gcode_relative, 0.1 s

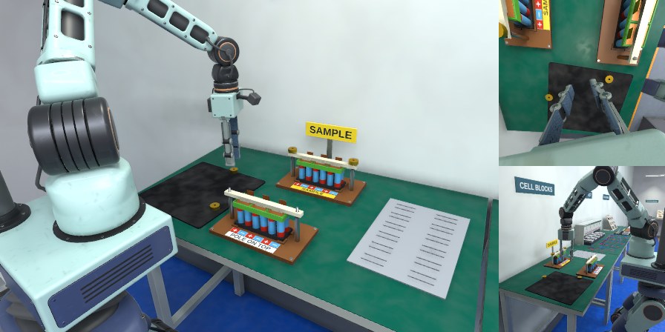R 457 84 912, -1 -1 -100, -91 -42 1, 41. Base. Camera -180 -523 1300, 68 59 -44, 63 -78 -6

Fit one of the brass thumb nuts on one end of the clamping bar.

G91 G1 X17.9 Y16.5 Z-12.1 A0.0 B0.0 C3.0 S40.6
